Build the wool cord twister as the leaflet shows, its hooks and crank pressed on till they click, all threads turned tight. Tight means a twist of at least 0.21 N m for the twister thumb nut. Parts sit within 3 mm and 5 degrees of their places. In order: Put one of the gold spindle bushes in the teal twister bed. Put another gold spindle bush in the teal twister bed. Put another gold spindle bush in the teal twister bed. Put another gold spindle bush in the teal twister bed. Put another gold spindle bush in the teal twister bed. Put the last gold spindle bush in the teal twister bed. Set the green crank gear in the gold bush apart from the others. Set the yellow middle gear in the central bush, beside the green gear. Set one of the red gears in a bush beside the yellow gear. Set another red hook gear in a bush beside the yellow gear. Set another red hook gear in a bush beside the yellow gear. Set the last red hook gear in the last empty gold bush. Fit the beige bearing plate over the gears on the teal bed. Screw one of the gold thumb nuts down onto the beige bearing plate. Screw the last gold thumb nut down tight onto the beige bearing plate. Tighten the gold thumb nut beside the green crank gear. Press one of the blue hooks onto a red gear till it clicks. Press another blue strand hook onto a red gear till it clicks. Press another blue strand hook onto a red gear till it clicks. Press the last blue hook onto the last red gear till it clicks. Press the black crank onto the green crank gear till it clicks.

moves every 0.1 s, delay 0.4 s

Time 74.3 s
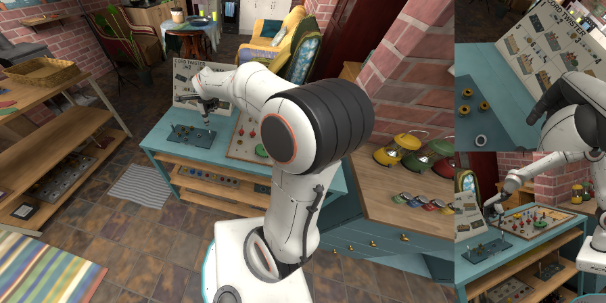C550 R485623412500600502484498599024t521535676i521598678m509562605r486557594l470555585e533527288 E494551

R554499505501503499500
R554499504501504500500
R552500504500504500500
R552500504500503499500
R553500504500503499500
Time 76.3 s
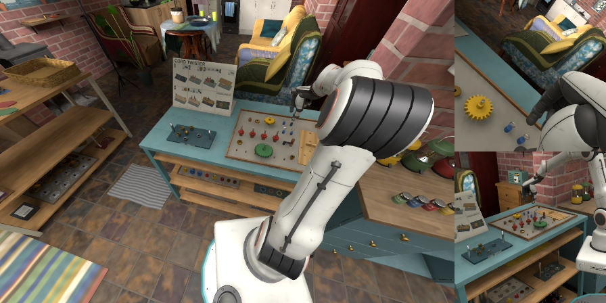C550 R602624423500600504508497600024t521535676i521598678m509562605r486557594l470555585e558532300 E494551

R549507504501503499500
R544514503501503500500
R533526502
R519534502501502499500
R508532500
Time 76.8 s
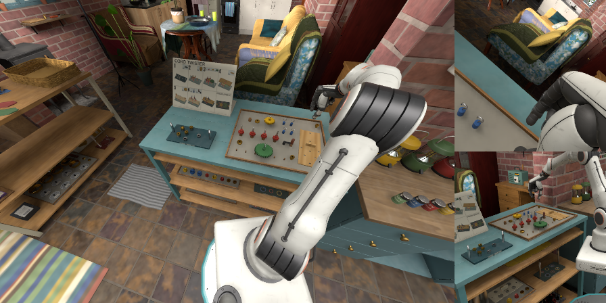C550 R630625426500600504514496599024t521535676i521598678m509562605r486557594l470555585e571541309 E494551

R501522499
R498510499
R498502499
R498499499
hold
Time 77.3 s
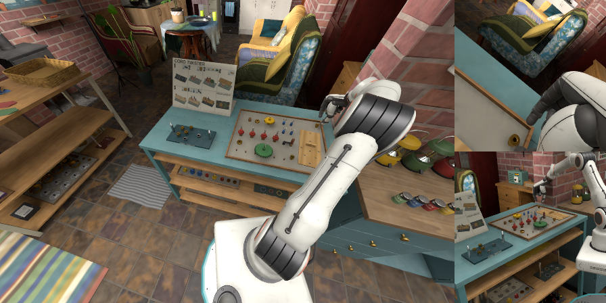C550 R641641427500600504516496599024t521535676i521598678m509562605r486557594l470555585e578548314 E494551

hold
hold
R499498499
hold
R499498499
hold
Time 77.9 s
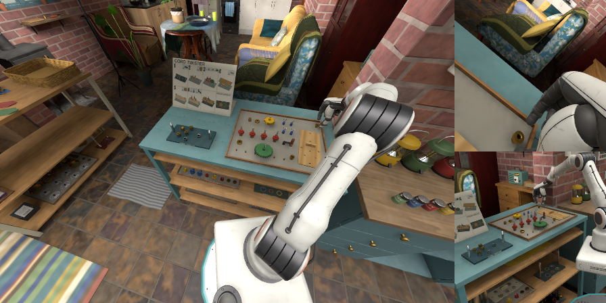C550 R641641427500600505516495599024t521535676i521598678m509562605r486557594l470555585e578548314 E494551

hold
R498506500t500502500i500498500
R497513501t500504500i500496500
R497515500
R499512500t500503500i500496500
R500506499t500499500i499500500
R499501499t500503499i500496499m500500498r500500498l500501498
Rt500501500i500499500m499500500r500500499l500501500
Rt500501500
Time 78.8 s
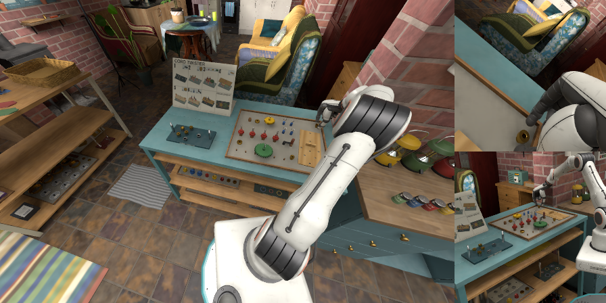C550 R640647428500600505516495599019t522538676i522595678m509562605r486557594l470555585e579549315 E494551

Rt500503500i500497500m500500498r500500497l501500498
Rt500502500i500497500m500500501r500500501l501499501
Rt500503500i500496500m500500501r500500501
Rt500502501i500497501
Rt499502500i500496500
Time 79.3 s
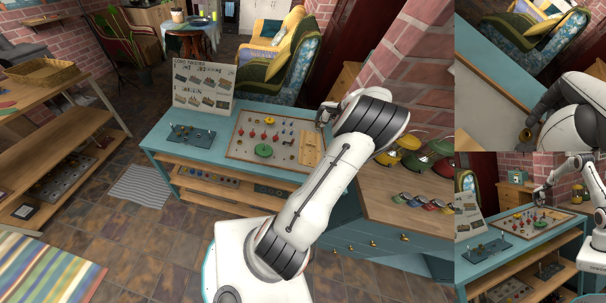C550 R640648428500600505516495599015t522541676i522592678m509562604r486557592l470556583e579550316 E494551

Rt499503500i500495500
Rt499504500i500494500
Ri500495500
Rt500499500i500498499
Rt501503499i501495498m500500498r500500498l500500498
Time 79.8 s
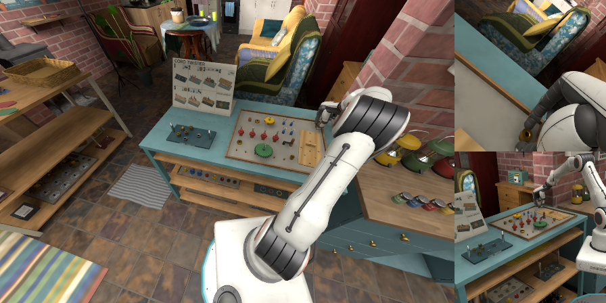C550 R640648428500600505516495599009t521544676i522587678m509562605r486557594l470555585e579550316 E494551

Rt501506498i501494498m500499495r500500496l500500496
Rr500500496l501500496
Rm500500495r500500496l501501496
Rt501506499m500500495r500500496l501501496
Rr500500496
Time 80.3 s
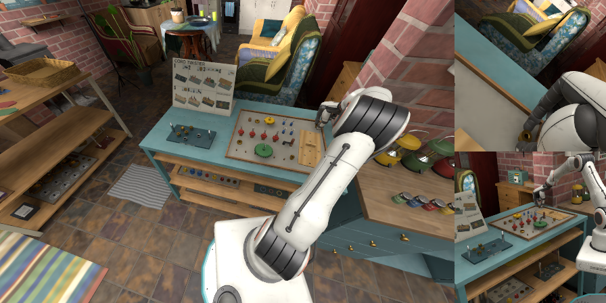C550 R640648428500600505516495599007t521544676i522583678m509562604r486557592l470555583e579550316 E494551

Rm500500496r500501496l500501497
R499497499m500500496r500501496l500501497
R499488499
R499476499m500501496r499502498l500501498
R496463498500498500500
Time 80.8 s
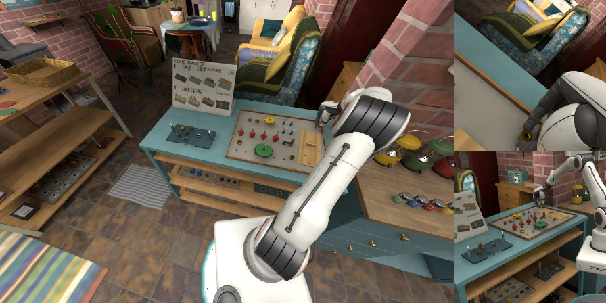C550 R640648428500600505516495599006t521545677i522584678m509562597r486557586l470557577e579550316 E494551

R491456497500495500500
R480456496500492500500r500502499
R468463494499491500500
R456476493499490500500
R450488492500489500500
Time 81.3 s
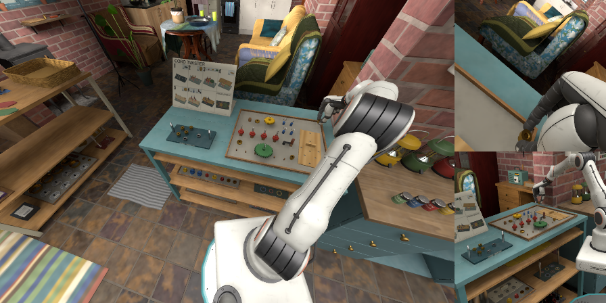C550 R638634428500600505513495599007t521545677i522584678m509563592r486559582l469558575e576546312 E494551

R447496491500489501500
R447498491499489501500
R446499491499488501500
R446499492499488501500
R447499492499488501500
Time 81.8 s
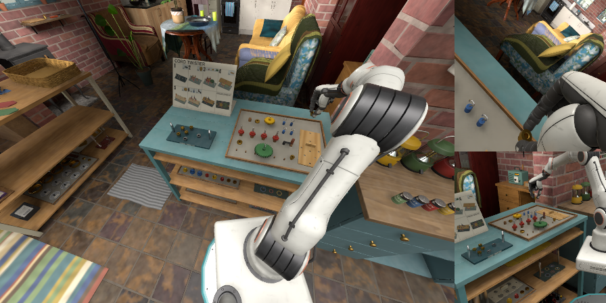C550 R613623424500600506492494600007t521545677i522584678m509563592r486560582l469558574e565537305 E494551

R448500492500487501500
R448500491500487502500
R447500491499487502500
R447499491499486501500
R448499492499486501500
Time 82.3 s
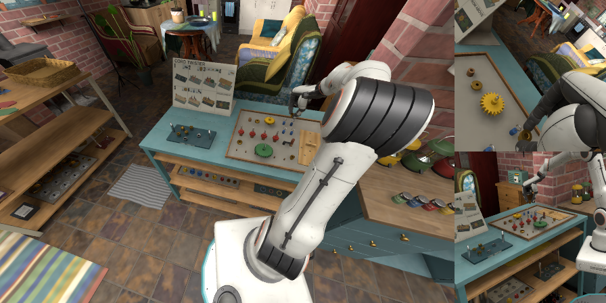C550 R587623420500600505472495596007t521545677i522584678m509563592r486560582l469558574e556531298 E494551

R448499492500487501500
R448500492500487501500
R447500491500486501500
R447500492499486502500
R447499492499486502500
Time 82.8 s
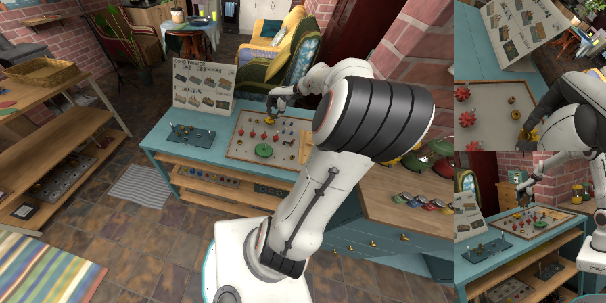C550 R555622416499600505447495584007t521545677i522584678m509563592r486560582l469558574e549529294 E494551

R447499492500486501500
R448499491500487501500
R447500491500487501500
R448500492500486501500
R448500492500486502500
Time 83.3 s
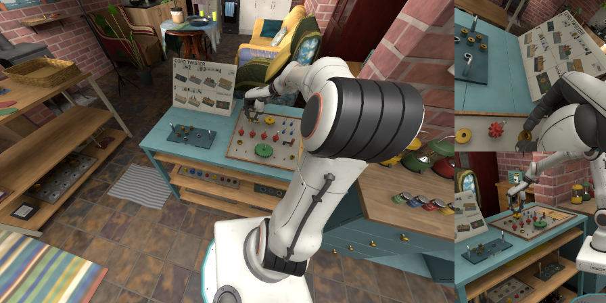C550 R529622412497600503428496570007t521545677i522584678m509563592r486560582l469558574e544528293 E494551

R448499492500487502500
R448499492500488501500
R448499491499488501500
R448499491500488501500
R449499492500488502500
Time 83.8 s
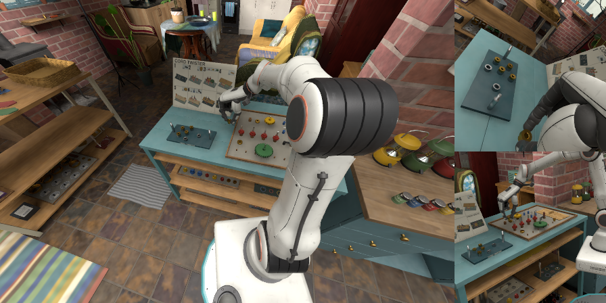C550 R500622407496600503413496549007t521545677i522584678m509563592r486560582l469558574e539529295 E494551

R448499492500488502500
R449500492500489501500
R449501491500490501500
R452507492500491502500
R456516493500491502500
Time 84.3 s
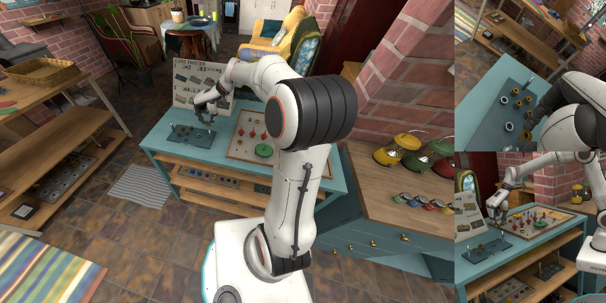C550 R469622403496600501403496526007t521545677i522584678m509563592r486560582l469558574e532532302 E494551

R468528495501492501500
R480535497501493501500
R492533498500495502500
R499524499
R502513500
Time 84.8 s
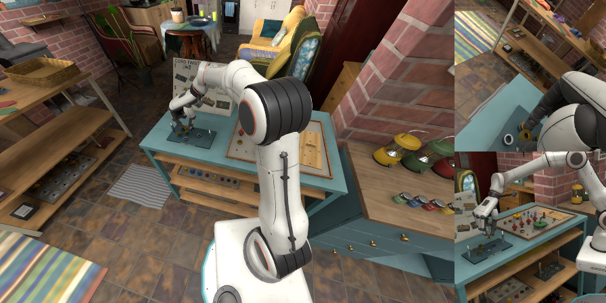C550 R447630399497600500401497510007t521545677i522584678m509563592r486560582l469558574e523537310 E494551

hold
hold
Rt500507498
hold
hold
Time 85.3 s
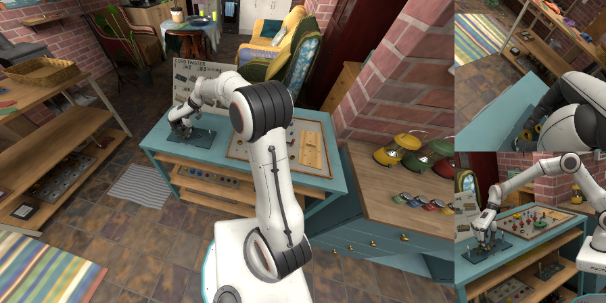C550 R445641399495600500400495506007t521545677i522584678m509563592r486560582l469558574e520541315 E494551

R502499499
R503499499
hold
hold
hold
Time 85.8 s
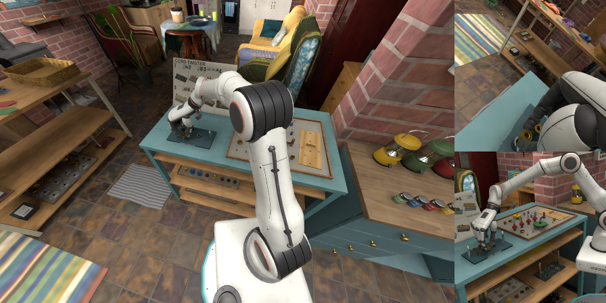C550 R445641399495600500400495506007t521546676i522584678m509563592r486560582l469558574e520540314 E494551

R501500500
R501501500501500499500
R501502501
R501501500500500499500
R502502500500500499500
R501501500
R501501499
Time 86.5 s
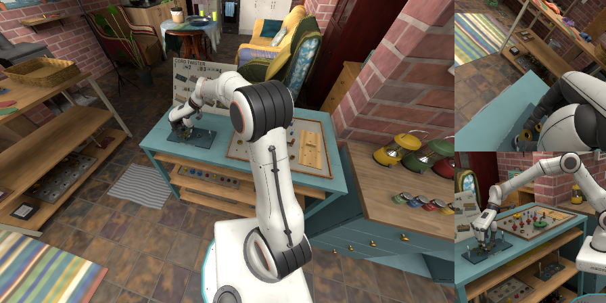C550 R445642400496600501400496506007t521546676i522584678m509563592r486560582l469558574e520541315 E494551

R501501499
R501502499
R501503499
R501503499
R501503499
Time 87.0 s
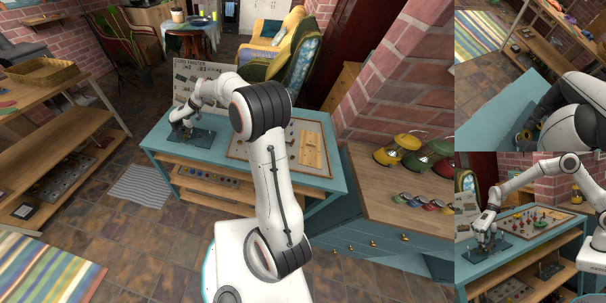C550 R445643400497600500400497506007t521546676i522584678m509563592r486560582l469558574e520541315 E494551

R501503499
R501503499
R501502500
hold
hold
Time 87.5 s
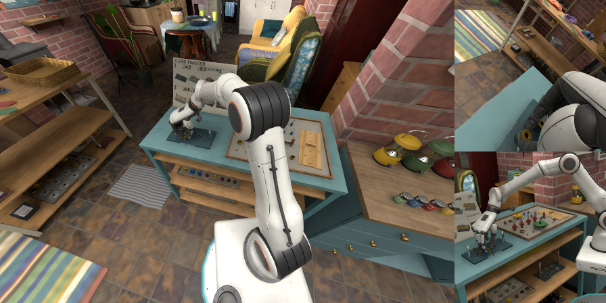C550 R445646400497600500400497506007t521546676i522584678m509563592r486560582l469558574e520542316 E494551

Rt501505499i501496499
R501500499t500502500i500498500
Rt500499500i500501500
Rt500499500
Rt500498500i500502500
Rt500498500i499503500
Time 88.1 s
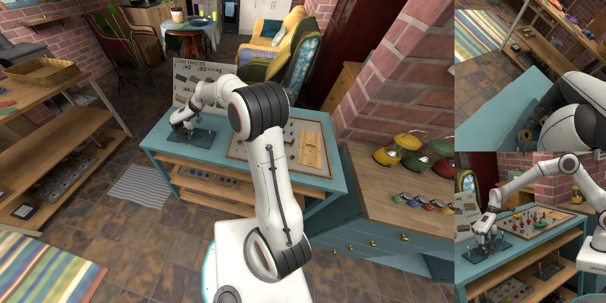C550 R445646400497600500400497506008t521545677i522585679m509563591r486560582l469558574e519542316 E494551

Rt500495500i499506500m500500502r500499501l500500501
Rt500496500i499506500m500499507r500497504l501497504
Rt500499500m500500506r500497505l501496505
Rm500501506r500497505l501497505
Rm500502505r500498504l500500502
R501498499m500500503r500500503l501500503
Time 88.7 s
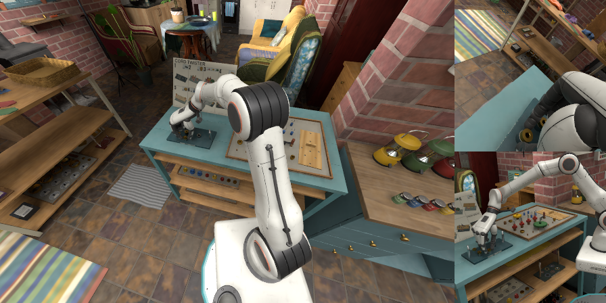C550 R445646400497600500400497506015t521540677i522590678m509563594r486559583l469557576e519542316 E494551

R501496499t500498500i499501499m499500503r500500503
R501492499t500494500i499505499m499500502r500500503l501500503
R501487499i500506500m500500503r500500503
R502479499500501500500m500499502l500501502
R503471499r500501502
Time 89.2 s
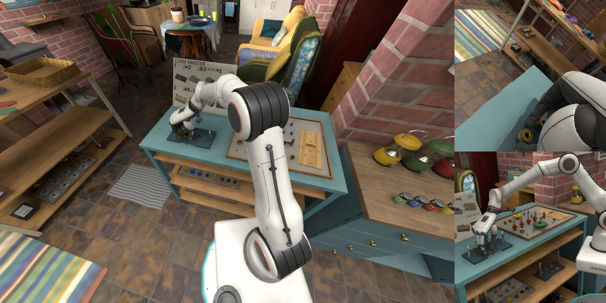C550 R445646400497600500400497506016t521541677i522593678m509563601r486556590l470554582e520542316 E494551

R510463497500503500500m500499501
R519460495500506500500m500499501
R532467492500508500500
R543479490500509500500
R549491488499509500500
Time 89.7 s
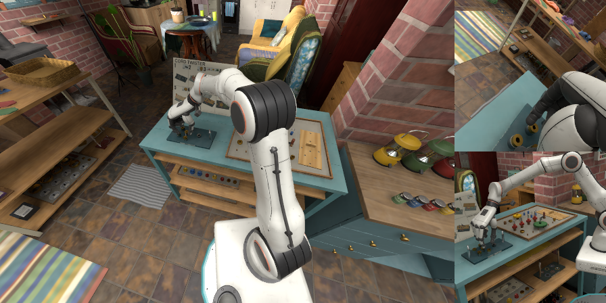C550 R448631399497600501400497509024t521535676i522598678m509562605r486557594l470555584e522538311 E494551

R552496488499510500500
R552499487499510500500
R552500487499510499500
R552501487499511499500
R552501487499511499500
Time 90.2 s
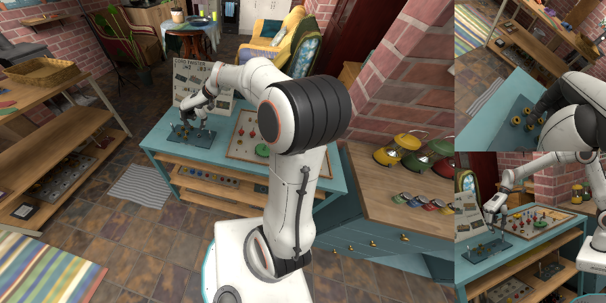C550 R472623394495600502404495527024t521535676i522598678m509562606r486557594l470555584e533529295 E494551

R553500487499511498500
R553500488499511498500
R552501488500511499500
R552501488500511499500
R552501487499512498500
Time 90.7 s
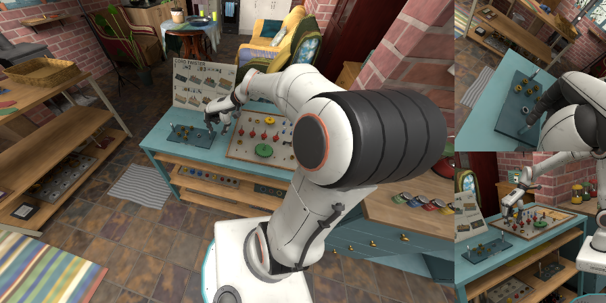C550 R498623388495600502411495545024t521535676i522598678m509562606r486557594l470555584e539525279 E494551

R552501487499512498500
R552501488499511499500
R552500488499511499500
R552500488499511498500
R552501488498511498500
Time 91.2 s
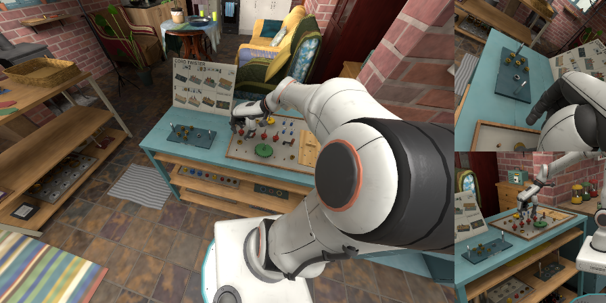C550 R526623381496600504423494564024t521535676i522598678m509562606r486557594l470555584e540525267 E494551

R552501488499511499500
R551501488499511499500
R552501488499510498500
R552502488499510498500
R549507489499509499500
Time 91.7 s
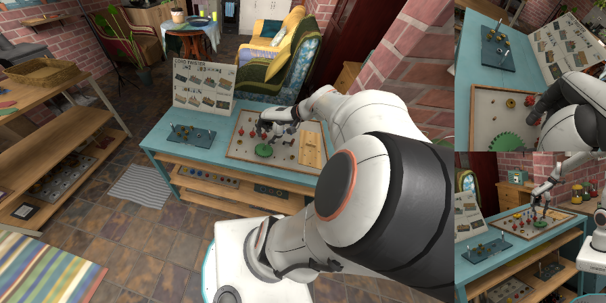C550 R556623375495600505440493580024t521535676i522598678m509562606r486557594l470555584e537525263 E494551

R546514490499508499500
R535526492499508499500
R522535495499507498500
R511534497499504498500
R504526499
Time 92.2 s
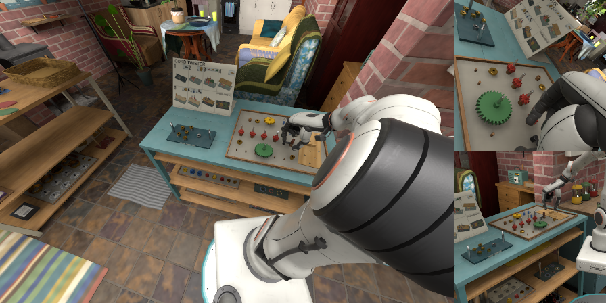C550 R581626369496600505454494588024t521535676i522598678m509562606r486557594l470555584e540525268 E494551

R500515499
hold
R500500500
R500500500
hold
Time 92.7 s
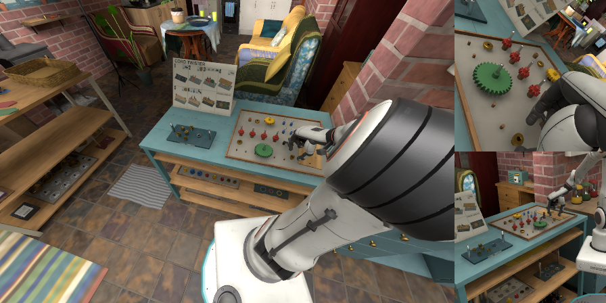C550 R587641368497600504460495591024t521535676i522598678m509562606r486557594l470555584e545525274 E494551

hold
R499500500
hold
R499500500
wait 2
R500507500t500502500i499497500
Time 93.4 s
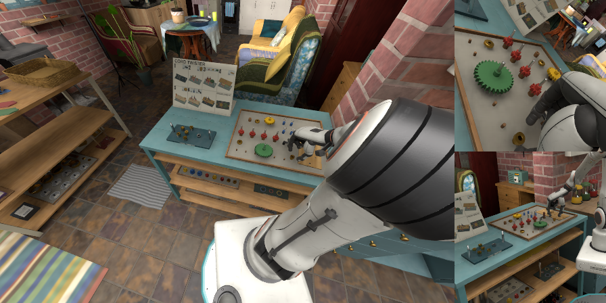C550 R587641368498600504460495591024t521535676i522598678m509562606r486557594l470555584e545525273 E494551

R501514500t500505500i499495500
R501515500i500494500
R500512500t500501500i500498499
R499507500t501504499i501494498m500500498r500500498l500500498
Rt500501500i500499500m499500500r499500500l500500501
Ri500498500l501500500
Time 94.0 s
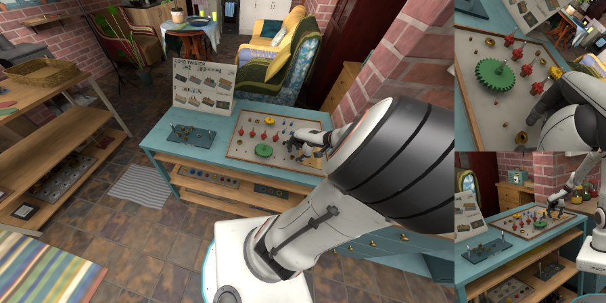C550 R587645368498600504460495591019t521538676i521595678m509562605r486557594l470555584e547525276 E494551

Rt500502500i500498500m500500497r500501497l501501498
Rt500503500i500497500m500500501r500500501l501500500
Rt500504500r500500501l500500501
Rt500503501i500498501
Rt500503500i501496500
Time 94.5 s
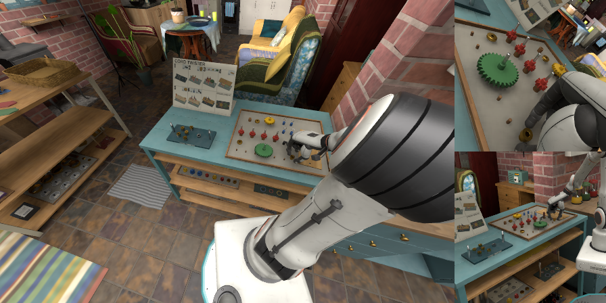C550 R587648368498600504460495591014t521541676i522591678m508562604r486557593l470556584e548525276 E494551

Rt500504500i501495500
Rt500505500i501495500
Rt500501500i500499500
Rt500504498i499496498m500500497r500500498l500500498
Rt501506498i500494498m500499495r500500496l501500496
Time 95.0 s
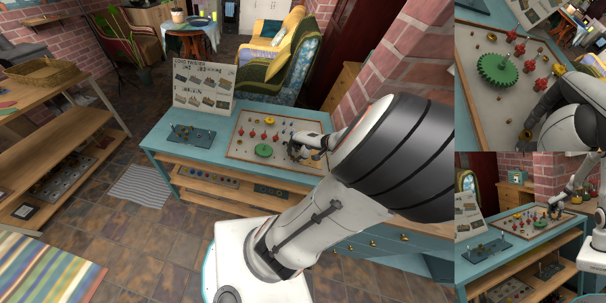C550 R587648368498600504460495591007t522546677i523586678m509562606r486557594l470556585e548525276 E494551

Rt500508498i500493498r500500496l501501496
Rm500500495r500500496l501501496
Rm500500495r500500496l501501496
Rr500501496
Rm500500496r500501496l500501497
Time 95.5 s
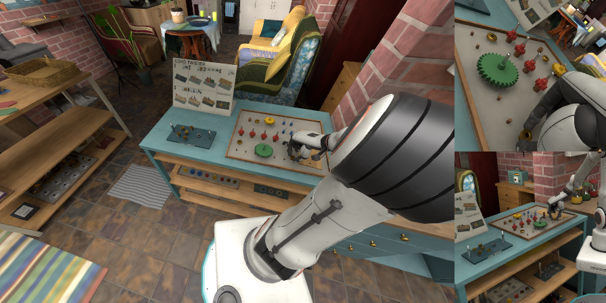C550 R587648368498600504460495591005t521547676i522585678m509561602r486557590l470556581e548525276 E494551

R500498500m500500496r500501496l500501497
R500489500
R499477500m500501497r500502498l500501498
R497464500500498500500
R492456502500495500500
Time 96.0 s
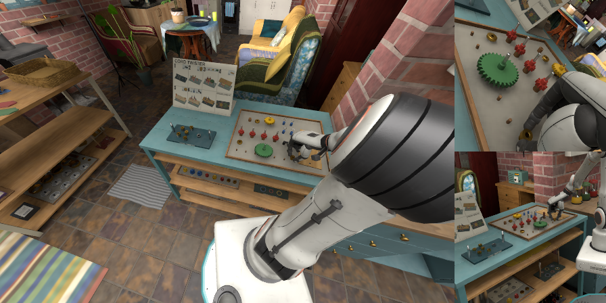C550 R587647368498600504460495591005t521547677i522585678m509562595r486558584l469558576e548525276 E494551

R481458505500492500500m500501499r499501499
R470466509499491501500
R460478513499490501500
R452488515500488501500
R448495516500487501500
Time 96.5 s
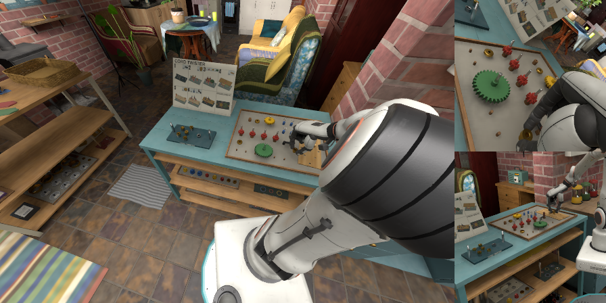C550 R583629369498600505454495588006t521547677i522585678m509563592r486560582l469559574e541525269 E494551

R449498516500488501500
R450500516500488501500
R449499516501487502500
R449499516501486502500
R448500516501486502500
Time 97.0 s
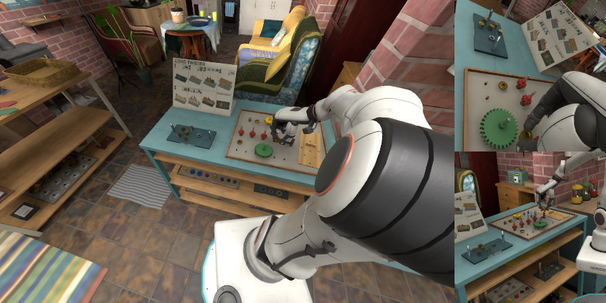C550 R558623377498600503436496576006t521547677i522585678m509564592r485560582l469559574e539525267 E494551

R449500516501486502500
R449500515501486501500
R449499515501486501500
R449499515501487502500
R449499516501487502500
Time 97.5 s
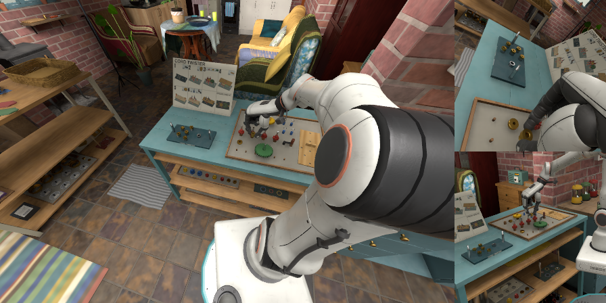C550 R527623387497600502417497555006t521547677i522585678m509564592r485560582l469559574e541525275 E494551

R449500516501487502500
R449500515501487502500
R450500515501487502500
R449499516501488502500
R450501515500489502500
